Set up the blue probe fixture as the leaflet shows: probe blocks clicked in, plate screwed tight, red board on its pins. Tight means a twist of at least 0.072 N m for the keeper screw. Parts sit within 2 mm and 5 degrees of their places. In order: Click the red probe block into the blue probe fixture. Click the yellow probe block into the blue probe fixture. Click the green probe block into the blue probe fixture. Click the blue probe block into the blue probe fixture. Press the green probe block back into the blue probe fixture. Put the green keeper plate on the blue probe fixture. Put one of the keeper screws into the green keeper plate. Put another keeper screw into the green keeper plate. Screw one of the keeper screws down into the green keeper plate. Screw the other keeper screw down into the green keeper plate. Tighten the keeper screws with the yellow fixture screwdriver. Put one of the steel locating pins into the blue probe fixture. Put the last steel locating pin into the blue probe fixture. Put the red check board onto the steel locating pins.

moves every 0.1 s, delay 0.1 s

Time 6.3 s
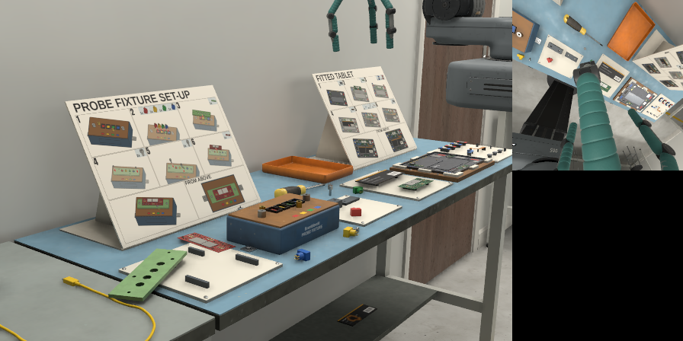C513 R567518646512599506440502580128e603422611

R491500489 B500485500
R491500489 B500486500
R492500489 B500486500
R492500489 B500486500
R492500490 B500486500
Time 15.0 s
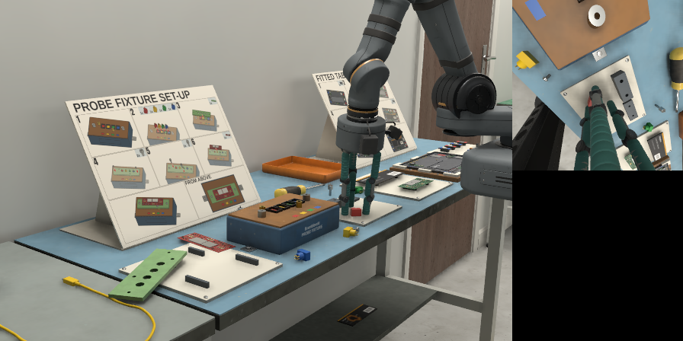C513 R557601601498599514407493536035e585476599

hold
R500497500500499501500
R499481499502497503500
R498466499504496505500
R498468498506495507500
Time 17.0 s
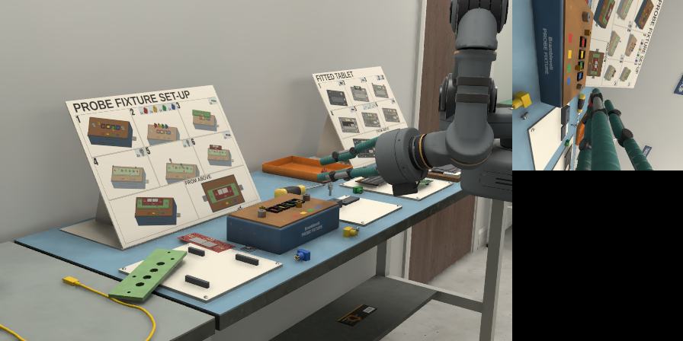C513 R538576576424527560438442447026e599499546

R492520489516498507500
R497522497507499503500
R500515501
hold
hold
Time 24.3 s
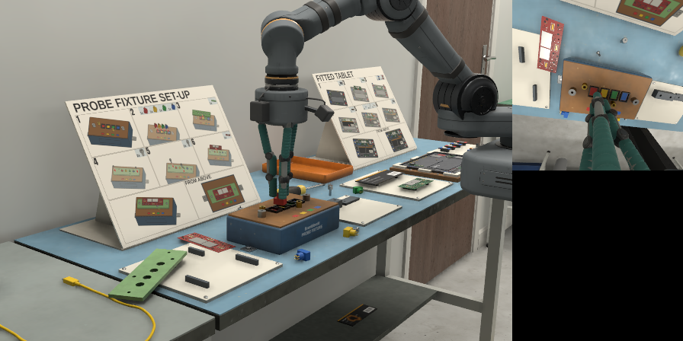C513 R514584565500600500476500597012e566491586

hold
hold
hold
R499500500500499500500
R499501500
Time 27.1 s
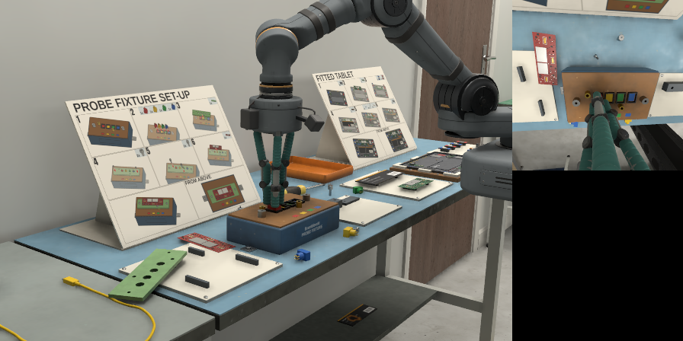C513 R512587565499600500490500599016e564493585

R500494499
R500487499
R501489500
hold
hold
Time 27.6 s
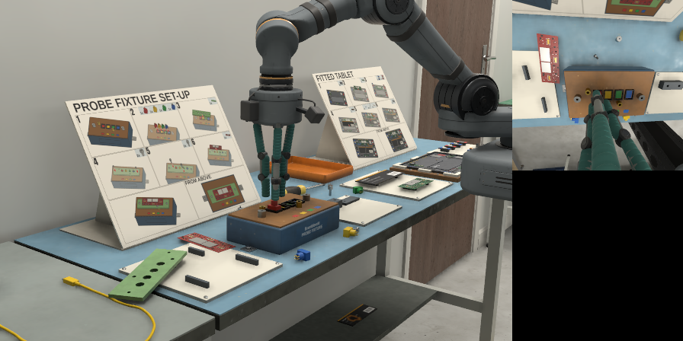C513 R512583565499600500489500599019e565492585

hold
R510491501500494500517
R522484502500486500500
R536486503500479500500
R544495504500474500500
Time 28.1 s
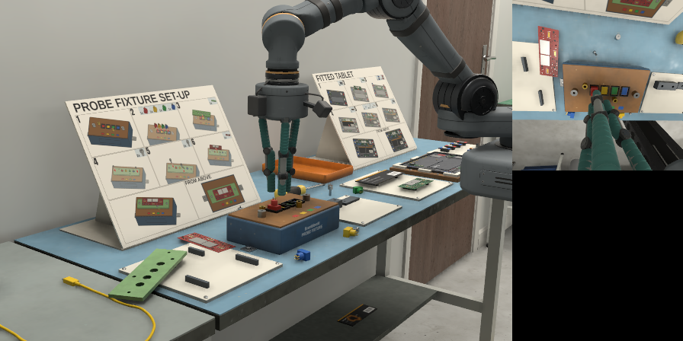C513 R516580565499600500480500598022e569488587

R547500505500471499500
R548501505500470499500
R547505504500470499500
R544512504501470499500
R533522503501474498500
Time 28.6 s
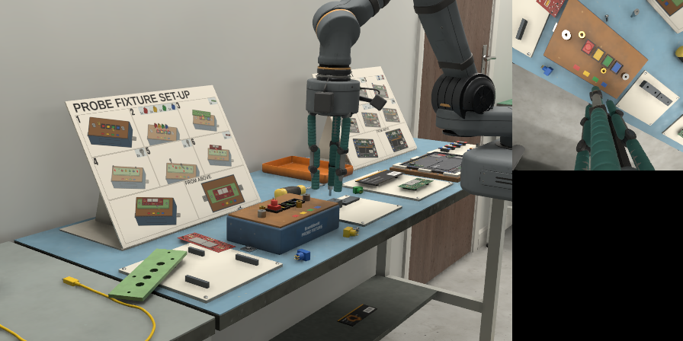C513 R541579567498600499433499574036e586477593

R521531502500480498500
R510534501500489499500
R504529501500496499500
R501517500
hold
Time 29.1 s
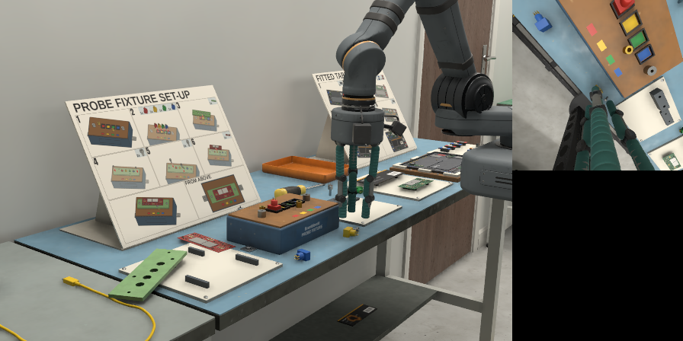C513 R551594569500600500414500550036e585478592

hold
hold
R501509497500500501500
R503517495
R503518495
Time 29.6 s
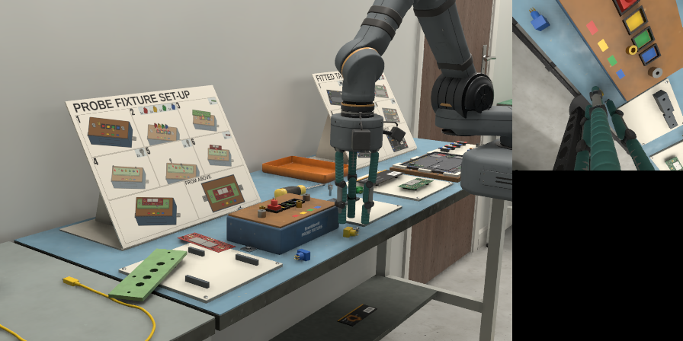C513 R551597568500600500414500550036e584479590

R501513498
R500507500
R500502500
hold
hold
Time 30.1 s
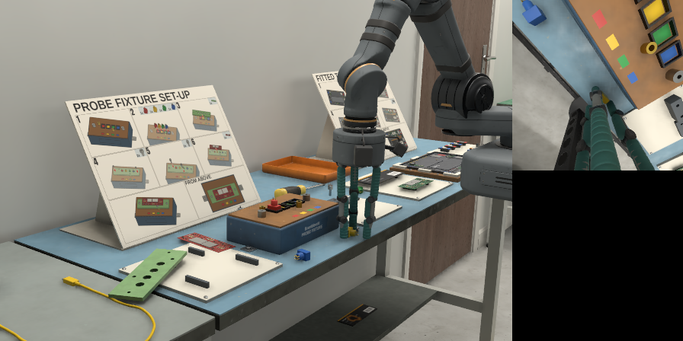C513 R552603567499600500414499550036e581482587

R500500500500500500486
hold
hold
hold
hold
R500497500500499500500
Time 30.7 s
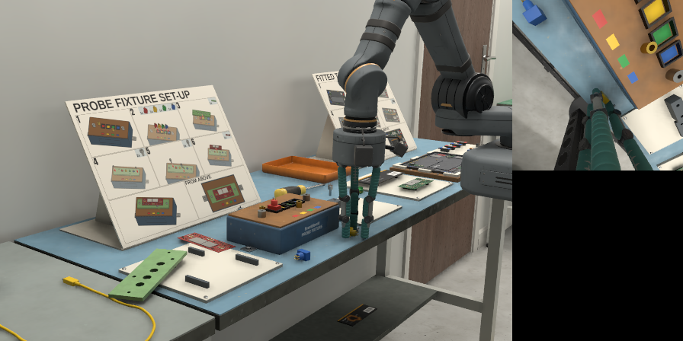C513 R552603567499600500414499550027e581482587

R499484500503495501500
R498472501506488502506
R498472502512479503500
R496479502517472503500
R495484502520469502500
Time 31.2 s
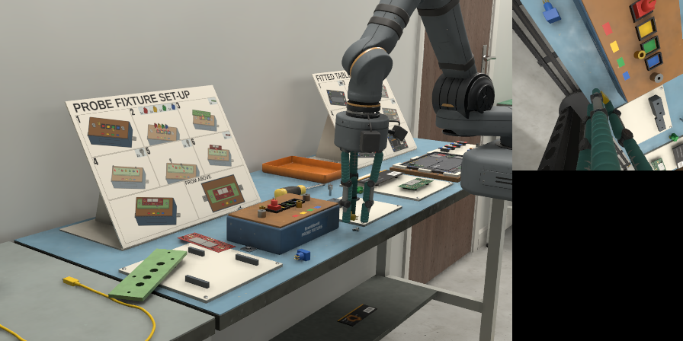C513 R552594567496600508406494534026e587478587

R495486502520469500500
R495486502521470498500
R495486502522471497500
R495486502523471495500
R495486502523472493500
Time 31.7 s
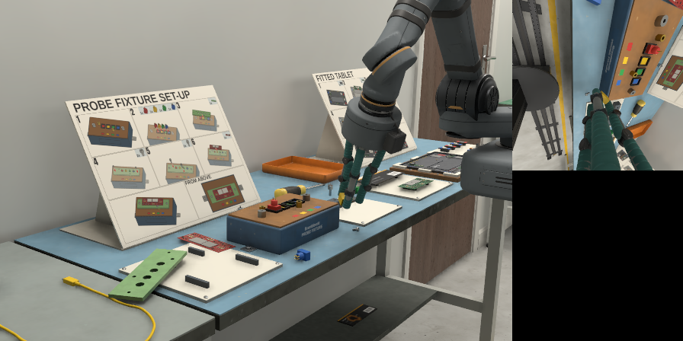C513 R549586568484591537403493475026e590480574

R494487502524473491500
R493488502525474489500
R492489502525476488500
R491491502526477487500
R490493502526478485500
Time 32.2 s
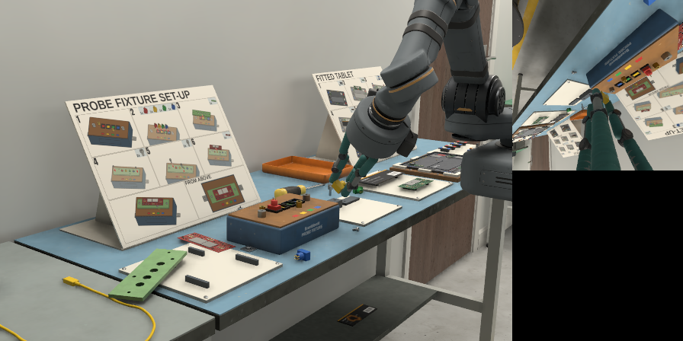C513 R546579570474573563428529437026e590485559

R488495501527480484500
R487498501527482483500
R486500501527483482500
R487501501527485481500
R488503501528488480500
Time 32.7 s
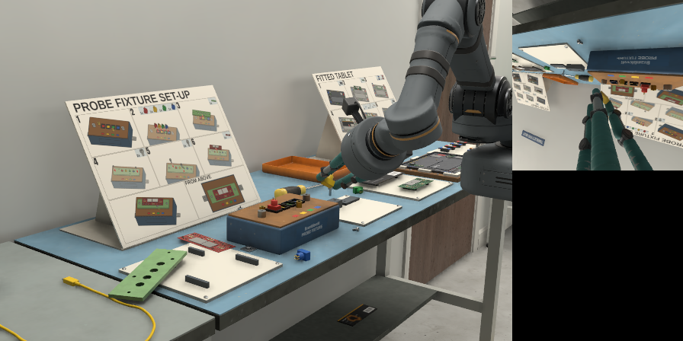C513 R539576570466546582468576444026e586498542

R488508501528490479500
R489513501525491480500
R493517501516494487500
R498519500507497495500
R500513500
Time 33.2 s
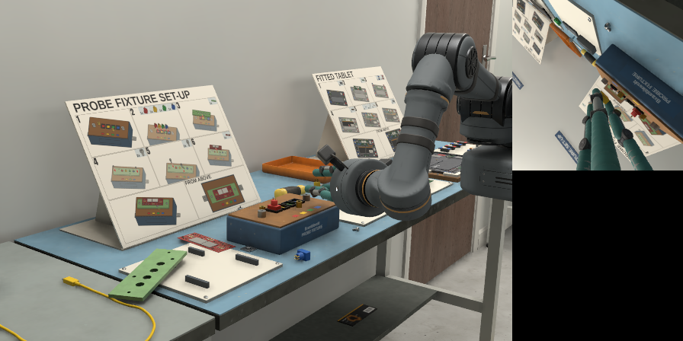C513 R534582571463518591505598482026e581519530

hold
hold
hold
hold
R500503500
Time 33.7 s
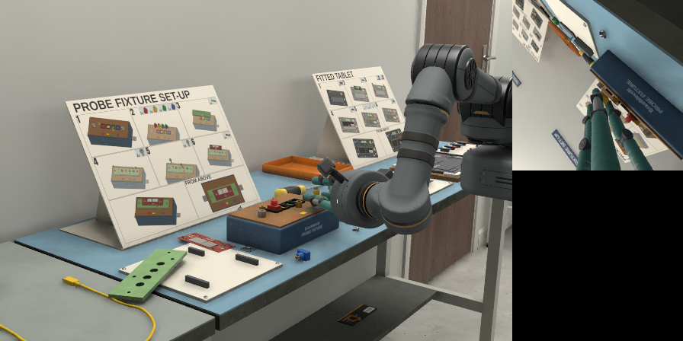C513 R534585571462518591506598484026e580522529

R500505500
R500506500500501499500
R500506500
R500504500
hold
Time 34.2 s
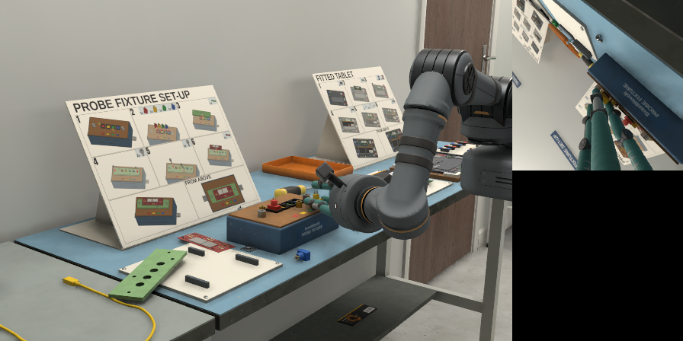C513 R534587571463518591507598484026e580525529

hold
hold
R500500500500500500510
R500500500500500500508
hold
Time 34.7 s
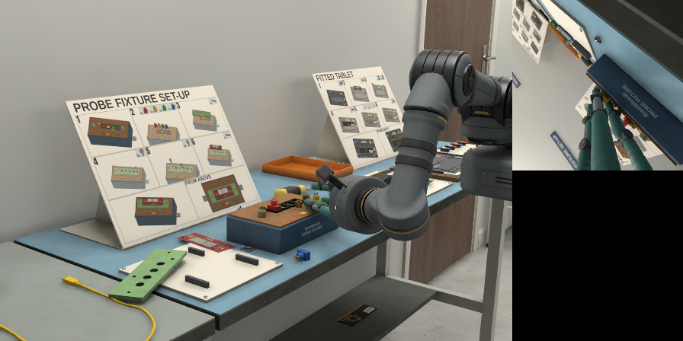C513 R534588571463518591507598484028e580525528

hold
hold
hold
R500495499498500502500
R501487496494501504500
R502485496487503508500
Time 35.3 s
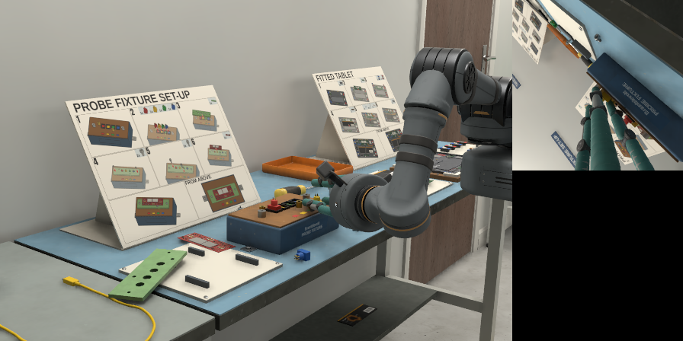C513 R534586570462519591505598481035e580524529

R501490499479506514500
R499495502473510518500
R499498502471512518500
R499499502472514517500
R500499501472516516500
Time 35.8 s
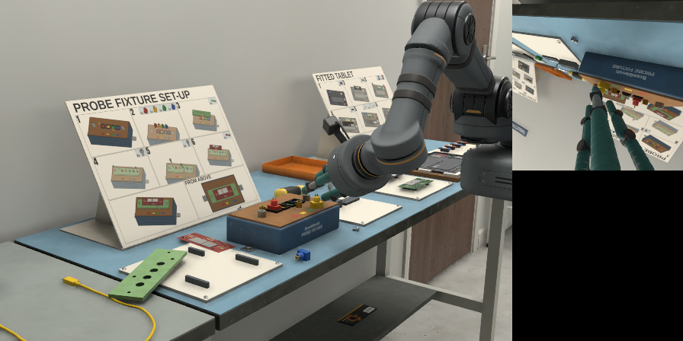C513 R534582570466548581474578443035e582505539

R499499501473518515500
R499499502473520514500
R499500502474521512500
R499499502474522511500
R500499501475524509500
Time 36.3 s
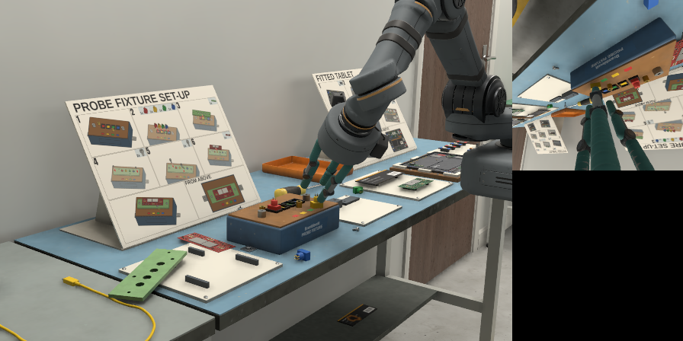C513 R533582571476576560435533432034e582490558

R500498501475525507500
R499498501476526506500
R499499502477527504500
R500499502478528502500
R500498501478529500500
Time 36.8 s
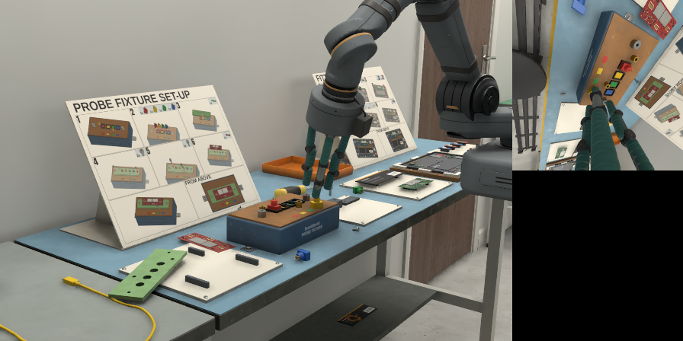C513 R533581571487594530406499465035e583482578

R500498501479529498500
R500498501479529496500
R500498501484523495500
R499499501492511497500
R500500500
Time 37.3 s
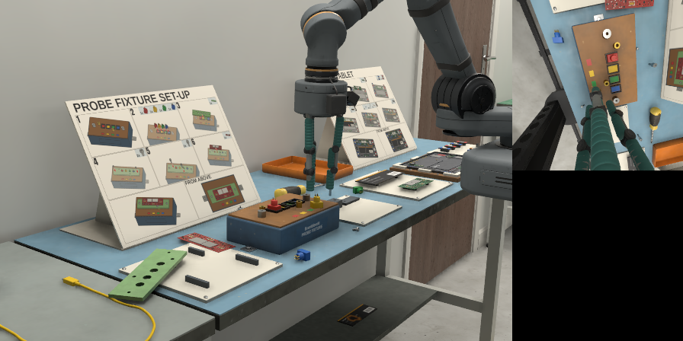C513 R533580572500600500401500513035e581479593

hold
hold
hold
R500509501500500500487
R501516501
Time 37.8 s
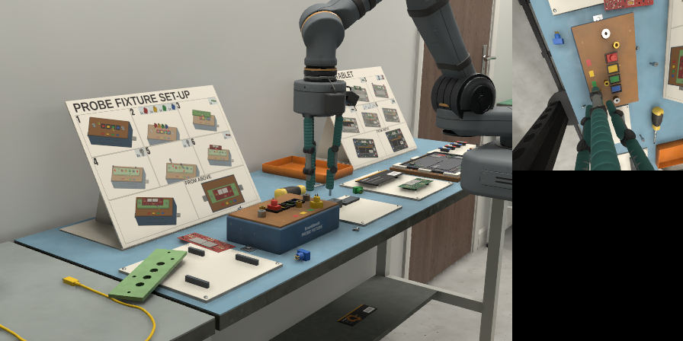C513 R533580572500600500401500514035e581479594

R501516501501500500500
R500512500
R500506500
R500502500
hold
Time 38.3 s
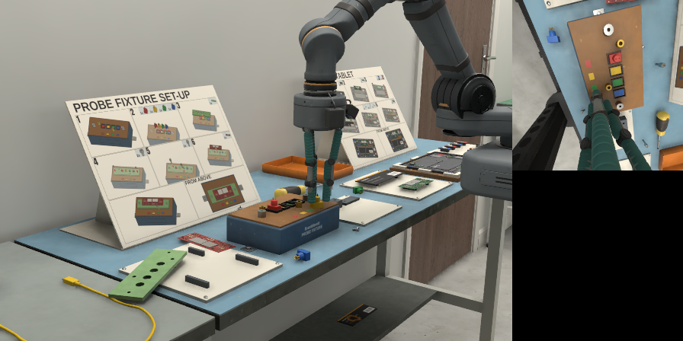C513 R533586572500600501401500514021e578481593

hold
R500501500500500500488
hold
hold
hold
hold
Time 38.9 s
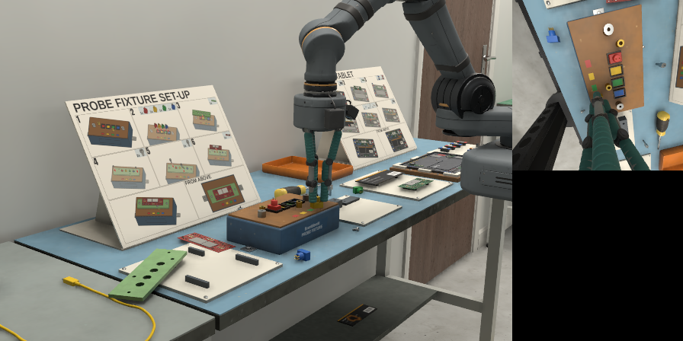C513 R533587572500600500401500514013e578481593

R500499500
R500492500
R500486500
R500490500
R500497500
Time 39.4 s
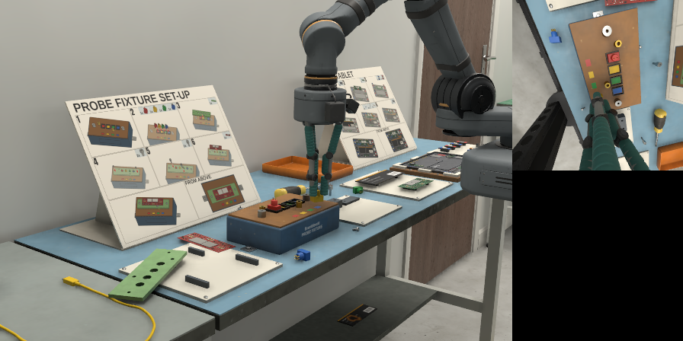C513 R533583572499600500401499514012e579480593

hold
R500500500
R499500500500503500500
R491500499500517500500
R482500497500532500500
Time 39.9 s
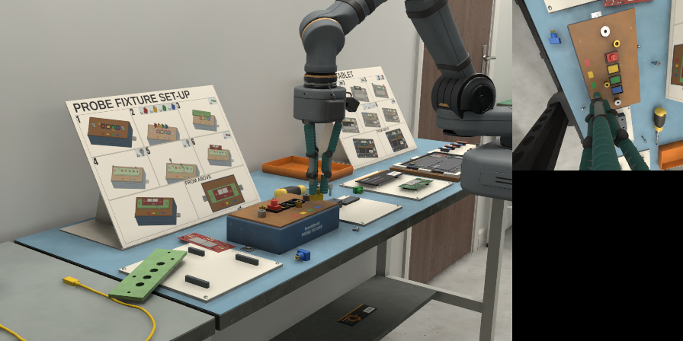C513 R533583572500600500402500518012e580480593

R478500496500539500500
R478500497500541500500
R478500498500541501500
R478501498500540501500
R481504497499534501500
